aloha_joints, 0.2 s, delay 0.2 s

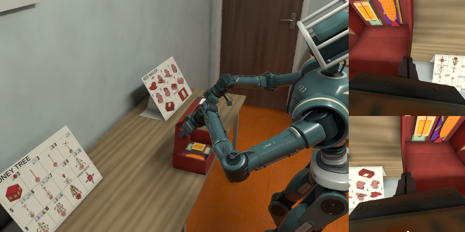R joints 57 35 -58 102 39 -76 39, 583 -128 986, 62 15 -77, -27 96 -3, 2. L joints 63 37 -65 102 43 -73 43, 583 124 989, 62 -16 -77, 28 96 3, 2. Torso joints 430. Base. Camera 137 1234 1763, 35 -80 -49, -92 -38 -3
[1.102, 0.643, -1.139, 1.786, 0.745, -1.272, 0.755, 0.02, 0.998, 0.603, -1.005, 1.781, 0.685, -1.334, 0.687, 0.02, 0.430, 0.000, 0.000, 0.000]

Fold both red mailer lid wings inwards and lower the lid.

[1.057, 0.506, -1.171, 1.821, 0.445, -1.503, 1.188, 0.00, 0.972, 0.475, -1.066, 1.816, 0.388, -1.542, 1.115, 0.00, 0.430, 0.000, 0.000, 0.000]
